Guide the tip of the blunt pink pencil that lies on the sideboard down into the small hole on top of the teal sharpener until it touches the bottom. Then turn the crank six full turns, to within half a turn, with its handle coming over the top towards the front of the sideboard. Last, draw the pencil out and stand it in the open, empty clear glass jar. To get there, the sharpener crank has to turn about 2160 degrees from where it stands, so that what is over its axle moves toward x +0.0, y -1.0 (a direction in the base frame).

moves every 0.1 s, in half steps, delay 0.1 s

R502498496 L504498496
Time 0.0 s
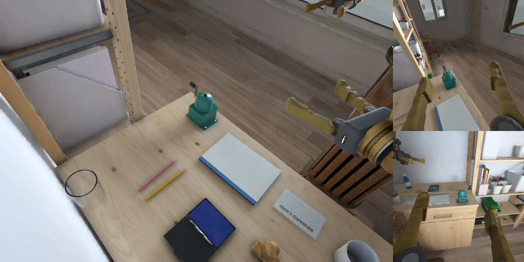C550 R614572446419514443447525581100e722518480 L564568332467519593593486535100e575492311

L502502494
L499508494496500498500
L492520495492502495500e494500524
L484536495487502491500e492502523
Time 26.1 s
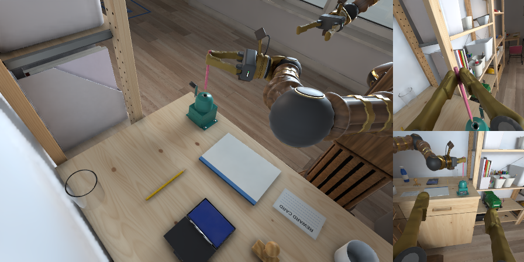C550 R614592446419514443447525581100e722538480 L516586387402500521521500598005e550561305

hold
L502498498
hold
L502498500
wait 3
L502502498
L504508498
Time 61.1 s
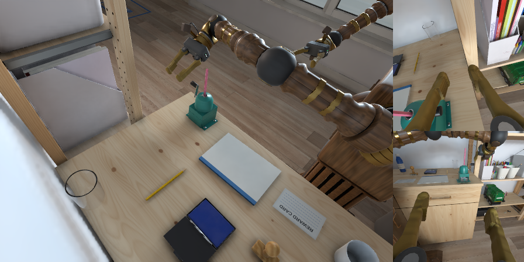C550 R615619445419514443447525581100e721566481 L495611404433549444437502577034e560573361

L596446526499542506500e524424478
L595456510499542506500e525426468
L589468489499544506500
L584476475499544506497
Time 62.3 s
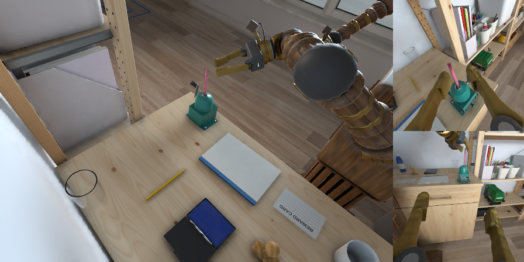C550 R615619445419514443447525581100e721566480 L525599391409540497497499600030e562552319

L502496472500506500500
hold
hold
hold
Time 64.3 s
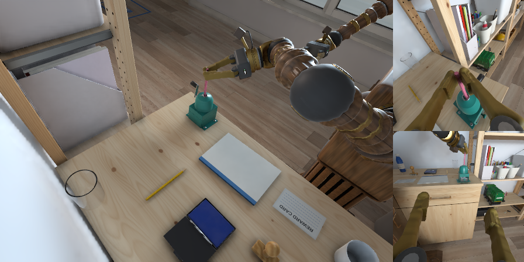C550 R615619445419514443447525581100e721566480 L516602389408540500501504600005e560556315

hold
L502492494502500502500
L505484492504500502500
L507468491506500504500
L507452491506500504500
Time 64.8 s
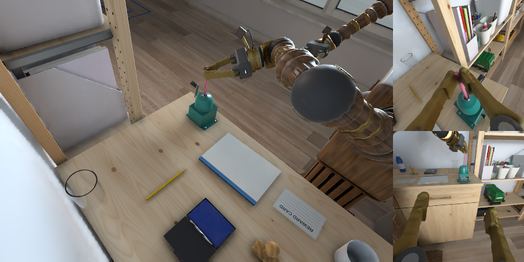C550 R615619445419514443447525581100e721566480 L516600388408539501501502600005e560556314

L507436493
L503424492504498502500
L491426485
L476434472502496500500
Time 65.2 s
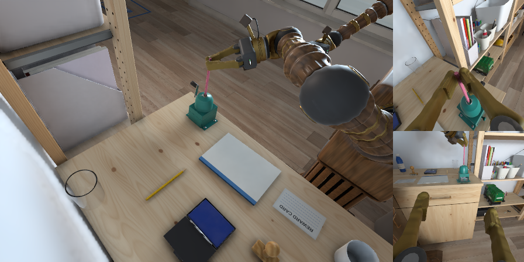C550 R615619445419514443447525581100e721566480 L516589387407538501501500600005e563553310

L452454448500492500500
L430472424500488500500
L414488406500486500500
L406494396500486502500
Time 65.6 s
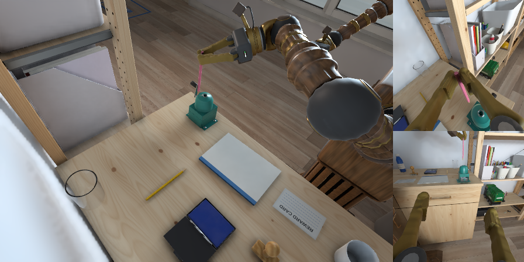C550 R615619445419514443447525581100e721566480 L506583378408538496496500600005e563557301

L403498393500486502500
L401498391500488502500
L401498393500492500500e485562467
L401498391500494500500e484564473
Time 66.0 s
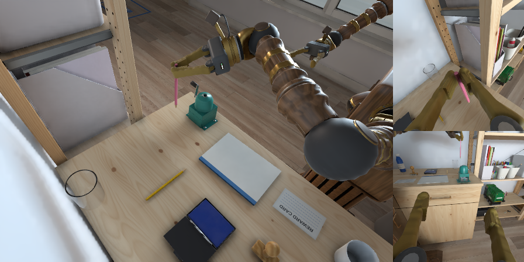C550 R615619445419514443447525581100e721566480 L490583361408538490489500599005e562567290

L401500391500494500500e486564477
L403500393e489552485
L408502398500496502500
L414504404
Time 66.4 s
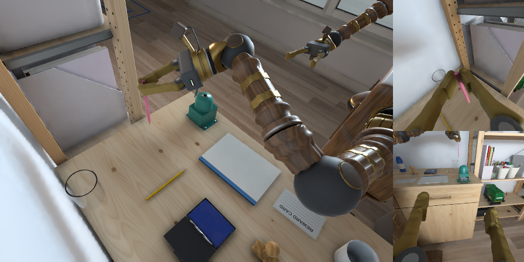C550 R615619445419514443447525581100e721566480 L473583344409539488486500599005e561580284

L421508411
L425510417
L428512420
L428512420
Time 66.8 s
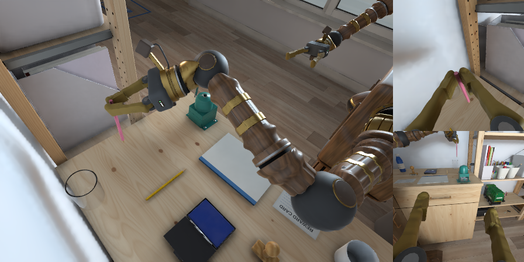C550 R615619445419514443447525581100e721566480 L459585330409538487486500599005e562585281

L430512420
L430512422
L434510424
L438508431
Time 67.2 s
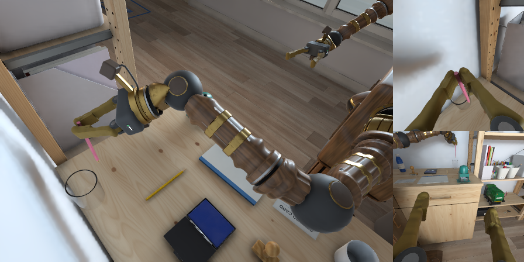C550 R615619445419514443447525581100e721566480 L447588317409538487486500599005e561585282

L453506442
L467502459
L484500477
hold
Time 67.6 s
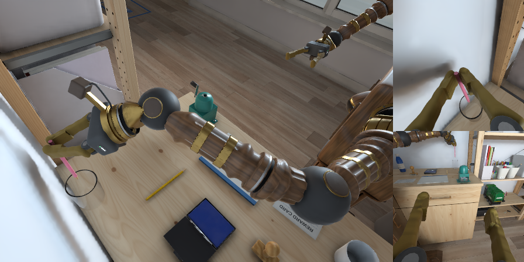C550 R615619445419514443447525581100e721566480 L439590309408538487486500599005e560583284

hold
hold
hold
L510504501496500500500
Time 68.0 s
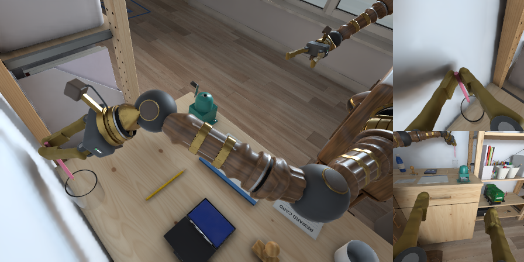C550 R615619445419514443447525581100e721566480 L439590309408538487486500599005e560583284

L512514505492500499500
L515532511486500497500
L513546517482500496500
L510558523476500496500
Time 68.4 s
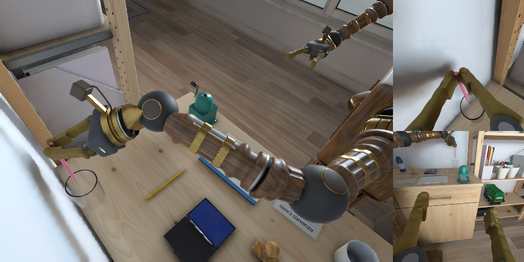C550 R615619445419514443447525581100e721566480 L440594311409538485486506599005e560584284

L506562525474500496500
L504564524474500496500
L504564522474500496500
L504566518476500496500
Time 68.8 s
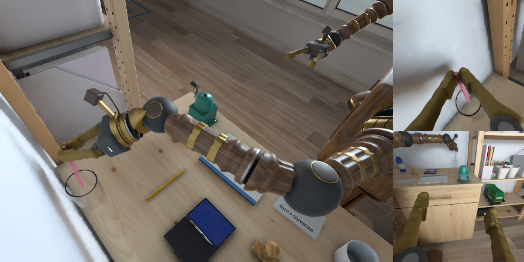C550 R615619445419514443447525581100e721566480 L439605316410537479486521597005e558583288

L504562518478500496500
L503552512484500499500
L503536508488500499500
L504520502
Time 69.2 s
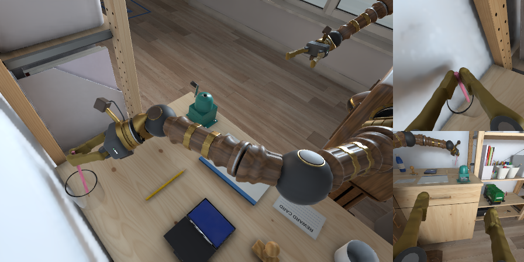C550 R615619445419514443447525581100e721566480 L439614319410536475486531594005e556583292

L506508499
hold
hold
hold
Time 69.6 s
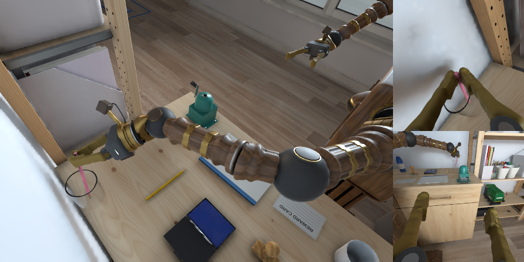C550 R615619445419514443447525581100e721566480 L439616319410536475487532594005e556583293

hold
hold
L505502492
L505506492
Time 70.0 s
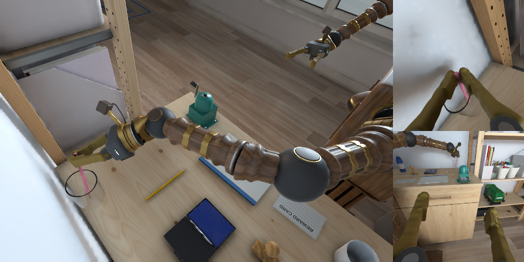C550 R615619445419514443447525581100e721566480 L439616319410536475487532594005e556583293

L505508492
L506508495
L506508495
L506508495
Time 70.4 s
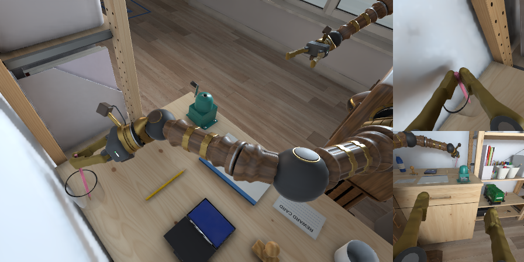C550 R615619445419514443447525581100e721566480 L439617319410535475487533594005e555584293

R502498496 L504498494
hold
hold
hold
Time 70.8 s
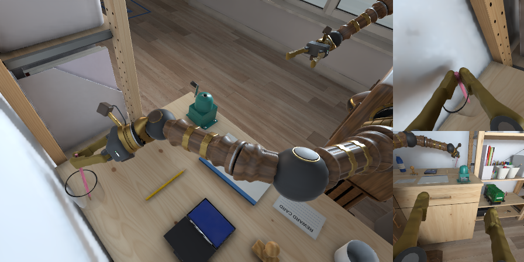C550 R615619445419514443447525581100e722566480 L439617319410536475487533594005e555584293

hold
hold
L507498493500500500524
hold
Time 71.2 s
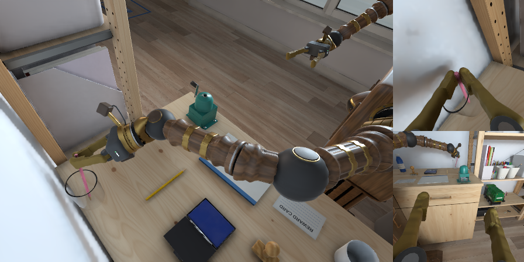C550 R615619445419514443447525581100e722566480 L439617319410536475487532594005e555584293

hold
hold
hold
hold
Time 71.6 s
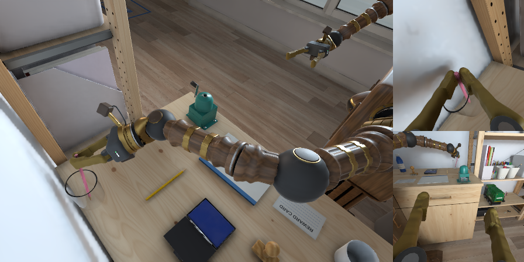C550 R615619445419514443447525581100e722566480 L439617319410536475487532594009e556584293

hold
hold
hold
hold
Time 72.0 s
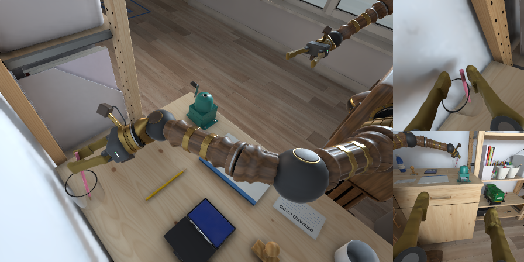C550 R615619445419514443447525581100e722566480 L439617319410536475487532594030e556584293

L506496497500500500506
L510494497
L518492500500500500516
L532486503
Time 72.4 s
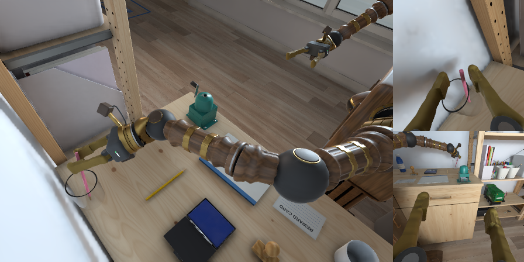C550 R615619445419514443447525581100e722566480 L440617320410536475487532594046e556584292

L546482506500500500516
L561472509
L575462512500500500521
L589450516
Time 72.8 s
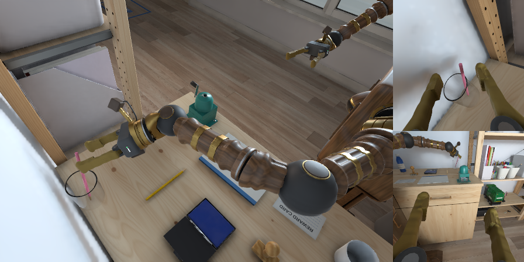C550 R615619445419514443447525581100e722566480 L448613322410536475487532594072e559586285

L599442518500500500508
L599438518
L595442518
L575452514
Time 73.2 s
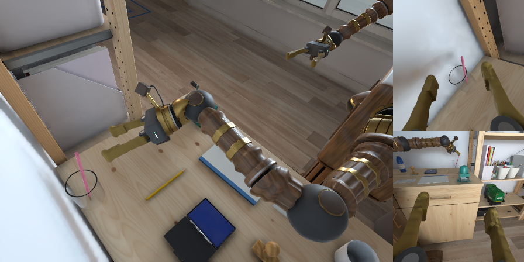C550 R615619445419514443447525581100e722566480 L463604326410535476488532594080e563593278

L555466509
L534480503
hold
hold
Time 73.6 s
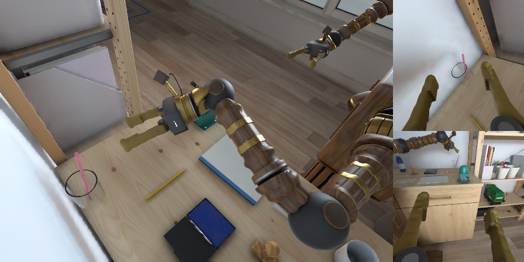C550 R615619445419514443447525581100e722566480 L470600328410536476487532594080e563594277

hold
hold
hold
hold
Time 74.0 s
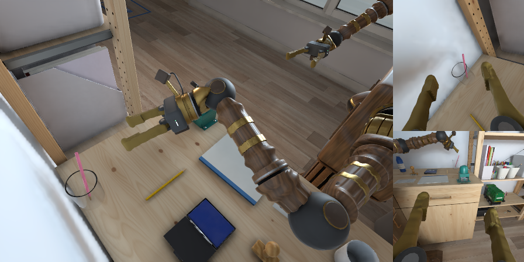C550 R615619445419514443447525581100e722566480 L470600328410536475487532594080e563594277

hold
L504498494
hold
hold
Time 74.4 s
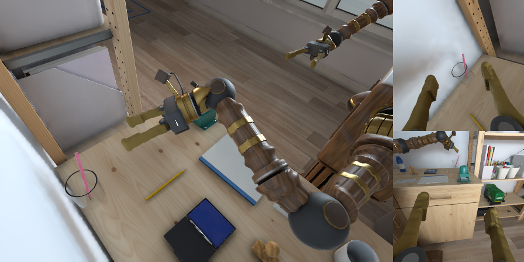C550 R615619445419514443447525581100e722566480 L470600328410536475487532594080e563594277

hold
hold
hold
hold
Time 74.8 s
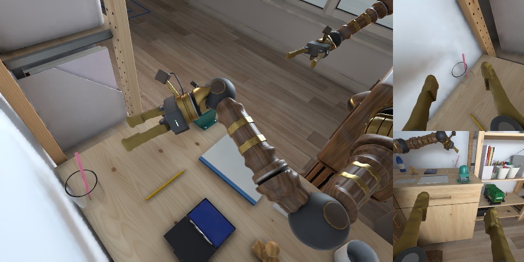C550 R615619445419514443447525581100e722566480 L470600328410536475487532594080e563594277

hold
hold
hold
hold
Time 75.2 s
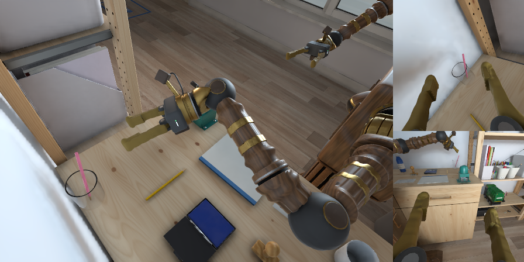C550 R615619445419514443447525581100e722566480 L470600328410536475487532594080e563594277

done
